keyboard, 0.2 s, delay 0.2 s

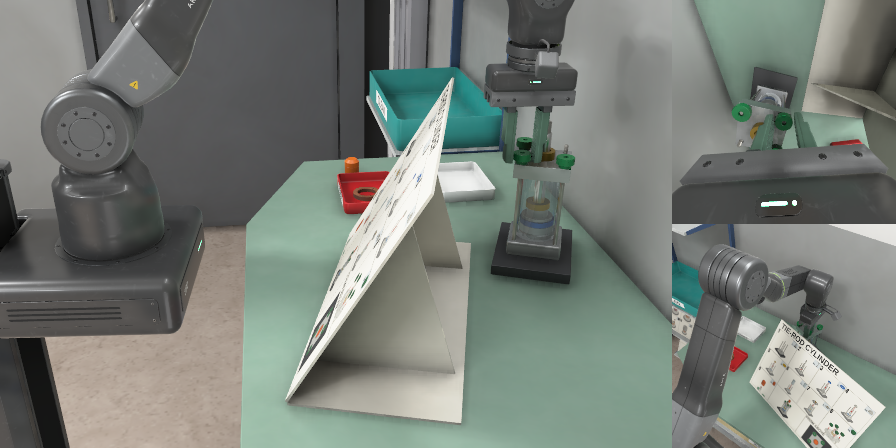R 253 356 951, -1 100 0, -100 -1 -3, 28. Base. Camera 531, -1 44 90, 100 2 0

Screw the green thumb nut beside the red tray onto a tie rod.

> q25
